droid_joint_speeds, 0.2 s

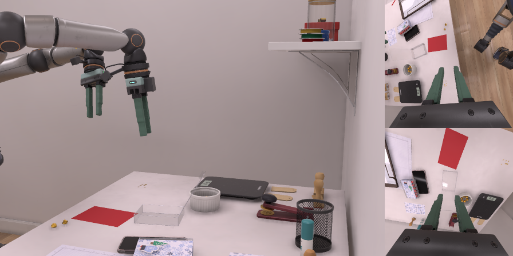R joints -39 132 29 73 -60 79 -138, 500 -458 243, 10 -9 -99, 59 81 -1, 30. L joints 106 -5 -90 58 -57 78 -79, 440 -158 257, -14 -43 -89, -64 73 -26, 25. Torso joints 252. Camera 127 -1479 431, 44 88 -17, 89 -45 0

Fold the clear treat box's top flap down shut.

[0.00, -0.01, 0.00, 0.02, -0.01, 0.00, 0.01, 0.62, 0.00, 0.01, 0.00, 0.01, 0.00, -0.01, 0.01, 0.69, -0.080]
